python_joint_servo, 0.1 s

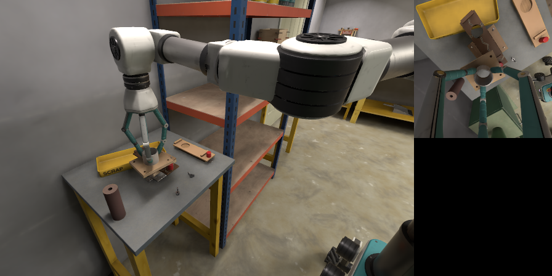R joints 92 10 86 78 96 93 -33, 543 -660 133, 0 0 -100, -57 82 0, 39, tips 0 -24 199, 23 13 199, -24 14 199. Torso joints 258. Base. Camera 724 -187 476, -56 -65 -51, -76 65 0
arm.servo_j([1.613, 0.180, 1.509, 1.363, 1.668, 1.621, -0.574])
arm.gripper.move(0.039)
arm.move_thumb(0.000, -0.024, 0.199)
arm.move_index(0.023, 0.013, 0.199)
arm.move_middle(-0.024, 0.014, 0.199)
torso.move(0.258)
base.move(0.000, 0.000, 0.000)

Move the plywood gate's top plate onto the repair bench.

arm.servo_j([1.613, 0.096, 1.511, 1.377, 1.665, 1.613, -0.422])
arm.gripper.move(0.025)
arm.move_thumb(0.000, -0.009, 0.195)
arm.move_index(0.001, 0.000, 0.191)
arm.move_middle(-0.002, 0.001, 0.192)
